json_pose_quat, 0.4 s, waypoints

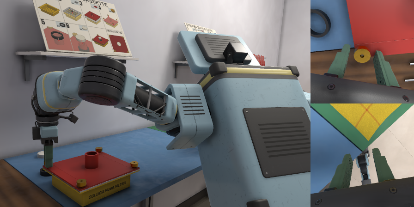R 397 -199 91, 0 -1 -100, -9 -100 1, 35. L 203 655 88, 0 1 -100, -99 -14 0, 41. Base. Camera -659 612 410, 93 -34 -15, -34 -94 4
{"right": {"position": [0.397, -0.199, 0.091], "rotation": [0.004, 0.999, -0.043, -0.002], "gripper": 0.035}, "left": {"position": [0.203, 0.655, 0.088], "rotation": [0.004, -0.754, 0.657, 0.004], "gripper": 0.041}, "base": [0.000, 0.000, 0.000]}

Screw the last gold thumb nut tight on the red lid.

{"right": {"position": [0.397, -0.199, 0.090]}, "left": {"position": [0.203, 0.654, 0.088], "rotation": [0.004, -0.821, 0.571, 0.004]}}
